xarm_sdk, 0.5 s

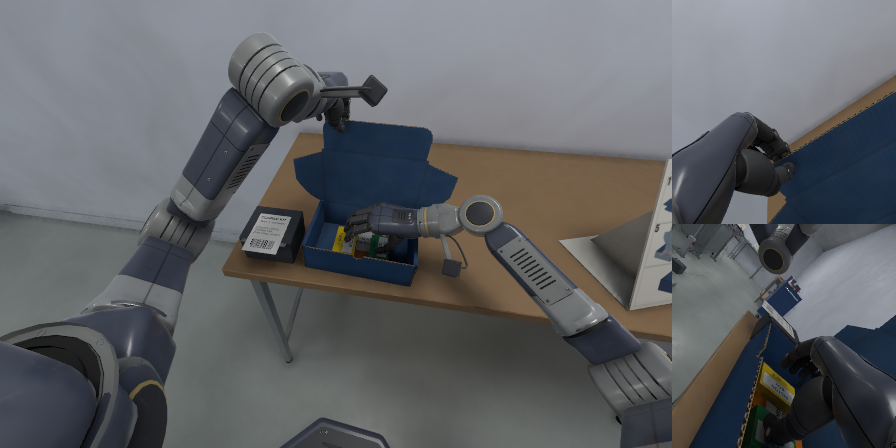R 497 45 859, 14 46 -88, -6 89 45, 63, tips 15 9 121, 21 87 125, 4 87 126, -13 87 121, -28 89 109. L 583 122 1086, 46 -9 -89, -89 0 -46, 0, tips 16 -43 123, 21 -56 125, 4 -56 125, -12 -56 122, -28 -54 109. Base. Head 13 45. Camera 111 19 1308, 68 16 -71, 23 -97 0
right.set_servo_cartesian([496.9, 44.6, 858.6, 152.6, 8.6, 179.4])
right.set_gripper_position(558)
right.move_thumb(15.2, 8.8, 121.1)
right.move_index(20.7, 87.0, 125.3)
right.move_middle(3.8, 86.7, 125.6)
right.move_ring(-12.6, 87.2, 121.5)
right.move_little(-27.6, 88.9, 109.1)
left.set_servo_cartesian([583.4, 122.1, 1085.8, -152.6, -4.5, -92.1])
left.set_gripper_position(0)
left.move_thumb(15.7, -43.2, 122.5)
left.move_index(20.5, -56.4, 124.7)
left.move_middle(4.5, -56.3, 124.6)
left.move_ring(-12.3, -56.4, 122.1)
left.move_little(-27.7, -54.4, 109.5)
base.move(0.0, 0.0, 0.0)
head.move(13.4, 45.4)

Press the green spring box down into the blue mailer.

right.set_servo_cartesian([495.4, 45.5, 849.4, 152.2, 8.0, 179.4])
right.set_gripper_position(672)
right.move_thumb(23.0, -3.7, 121.6)
right.move_index(20.7, 86.9, 125.3)
right.move_middle(3.9, 86.4, 125.6)
right.move_ring(-12.6, 86.9, 121.5)
right.move_little(-27.9, 88.6, 108.8)
left.set_servo_cartesian([562.1, 122.1, 1067.6, -132.4, -3.4, -93.3])
left.move_thumb(16.8, -55.8, 117.3)
left.move_index(20.6, -47.0, 120.8)
left.move_middle(4.5, -51.3, 122.1)
left.move_ring(-12.1, -52.4, 120.5)
left.move_little(-27.5, -55.1, 109.4)
head.move(13.3, 45.4)
